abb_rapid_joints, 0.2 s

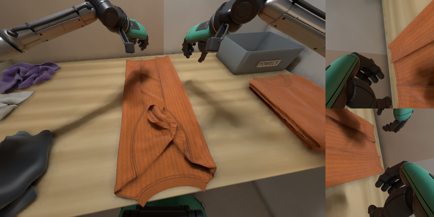R joints 103 48 -70 104 66 -66 -2, 637 -125 140, 38 -21 -90, 61 79 7, 36, tips 15 21 124, 21 72 125, 4 72 125, -12 73 122, -28 75 109. L joints 110 37 -83 85 62 -54 -9, 730 117 132, 51 29 -81, -58 81 -7, 36, tips 15 -21 125, 21 -72 125, 4 -72 125, -12 -73 121, -27 -75 109. Torso joints 124. Base. Head 0 34. Camera 212 0 348, 62 0 -78, 0 -100 0
T_ROB_R: MoveAbsJ [102.9,47.6,-70.3,103.9,66.4,-66.0,-2.1], vmax, fine, tool0;
T_ROB_R: g_MoveTo 36.2;
T_ROB_R: Set_thumb [15.4,21.1,124.3];
T_ROB_R: Set_index [20.9,72.1,125.3];
T_ROB_R: Set_middle [3.9,72.3,125.3];
T_ROB_R: Set_ring [-12.2,72.8,121.9];
T_ROB_R: Set_little [-28.0,75.2,109.0];
T_ROB_L: MoveAbsJ [109.7,37.3,-83.0,85.4,62.1,-53.9,-9.3], vmax, fine, tool0;
T_ROB_L: g_MoveTo 36.3;
T_ROB_L: Set_thumb [15.2,-20.9,124.6];
T_ROB_L: Set_index [20.9,-72.2,125.1];
T_ROB_L: Set_middle [4.0,-72.2,125.1];
T_ROB_L: Set_ring [-12.5,-72.6,121.3];
T_ROB_L: Set_little [-27.3,-74.7,109.4];
Set_torso [124.0];
Set_base [0.0,0.0,0.0];
Set_head [0.0,34.5];

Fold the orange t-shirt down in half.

T_ROB_R: MoveAbsJ [103.0,47.4,-70.4,103.9,66.3,-66.2,-1.9], vmax, fine, tool0;
T_ROB_R: g_MoveTo 36.1;
T_ROB_R: Set_thumb [15.3,21.2,124.3];
T_ROB_R: Set_middle [3.9,72.1,125.2];
T_ROB_R: Set_little [-27.9,75.3,109.0];
T_ROB_L: MoveAbsJ [109.7,37.5,-82.9,85.6,62.2,-53.8,-9.4], vmax, fine, tool0;
T_ROB_L: g_MoveTo 36.6;
T_ROB_L: Set_thumb [15.2,-21.0,124.6];
T_ROB_L: Set_middle [4.0,-72.3,125.1];
T_ROB_L: Set_little [-27.3,-74.9,109.4];
Set_base [12.3,-31.7,5.3];
Set_head [0.2,34.4];
